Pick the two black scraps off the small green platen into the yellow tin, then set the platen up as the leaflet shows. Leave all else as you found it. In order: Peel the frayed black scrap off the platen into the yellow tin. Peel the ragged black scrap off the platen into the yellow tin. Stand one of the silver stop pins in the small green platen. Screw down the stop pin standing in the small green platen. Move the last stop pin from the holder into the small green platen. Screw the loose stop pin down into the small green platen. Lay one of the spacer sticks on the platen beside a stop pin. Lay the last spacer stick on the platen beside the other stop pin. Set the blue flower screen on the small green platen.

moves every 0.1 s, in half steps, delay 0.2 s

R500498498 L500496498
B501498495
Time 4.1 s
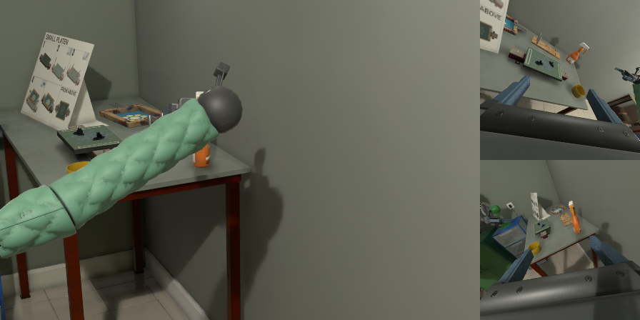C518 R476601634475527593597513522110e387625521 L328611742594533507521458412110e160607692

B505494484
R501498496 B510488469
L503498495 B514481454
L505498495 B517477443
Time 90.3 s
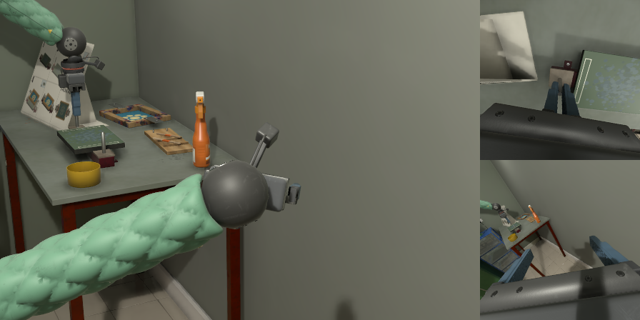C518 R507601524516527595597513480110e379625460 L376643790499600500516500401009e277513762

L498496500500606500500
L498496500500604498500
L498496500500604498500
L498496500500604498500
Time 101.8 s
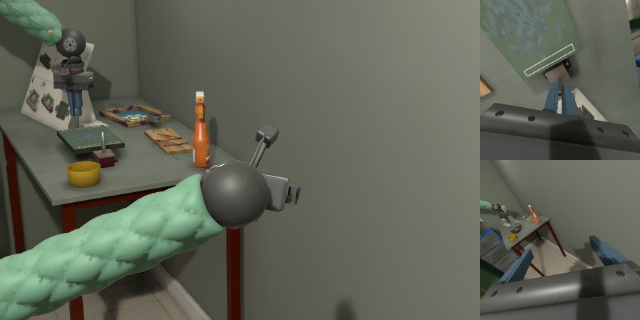C518 R507601524516527595597513480110e379625460 L376643789499600500411499546009e277513762

L500496502500600498500
L500496500500564500500
L500496500500524500500
hold
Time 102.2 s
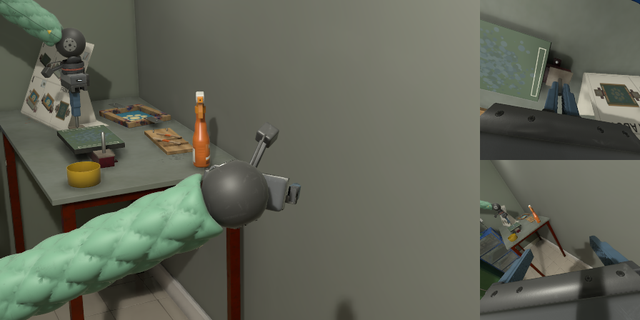C518 R507601525516527595597513480110e379625460 L376643789499600500459500591009e277513762

hold
L498496498500500500500
hold
hold
hold
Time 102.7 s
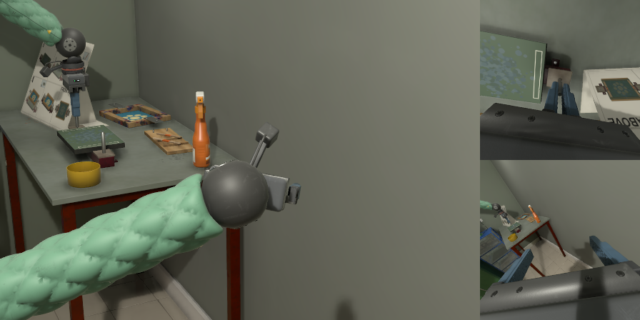C518 R507601525516527595597513480110e379625460 L376643789499600500461500592009e277513762

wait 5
L500496498500454500510
L500496500500410500500
L500496500500396500500
L500496498500396500500
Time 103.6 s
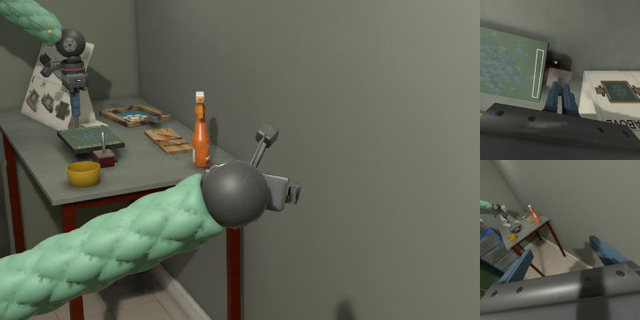C518 R507601525516527595597513480110e379625460 L376643789500600500449500586015e277513762

L500494498500394500500
L498494498500392500500
L498496498500394500500
L497498496500396500500
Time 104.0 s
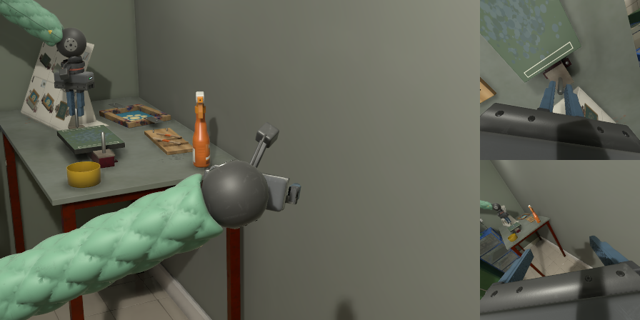C518 R507601525516527595597513480110e379625460 L376643790500600500401500513019e277513762

L497496496500394500500
L498496498500396500500
L498496498500394500500
L498496498500394500500
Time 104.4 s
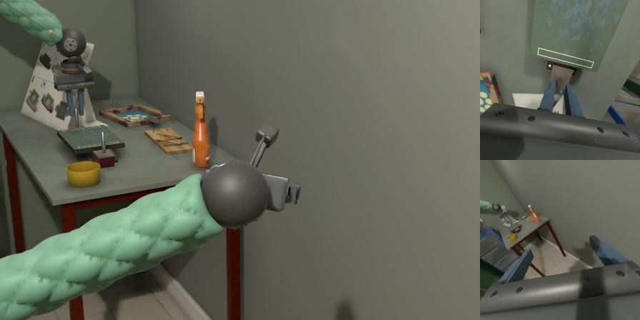C518 R507601525516527595597513480110e379625460 L376643790500600500421499438019e277513762

L500496498500398500500
L500496498500394500500
L498496498500392500500
L498494498500394502500
